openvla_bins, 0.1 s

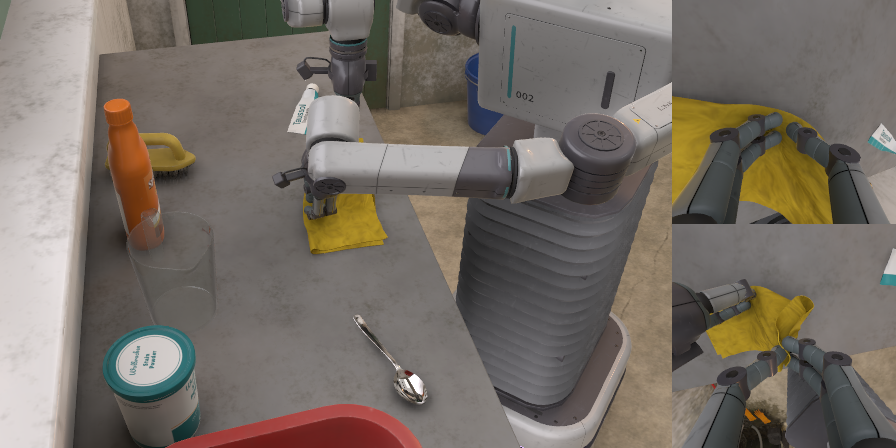R 20 -157 1299, 1 78 63, 1 -63 78, 0, tips 0 -5 147, 12 6 147, -12 8 148. L -39 -39 1312, -15 44 89, -34 -87 37, 4, tips 0 11 146, 12 -10 146, -12 -10 147. Camera 843, -1 -76 -65

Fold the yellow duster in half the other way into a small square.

128 134 128 128 125 126 0 128 128 128 128 128 128 128 128 128 128 128 128 128 128 128 8 128 128 128 128 128 128 128 128 128
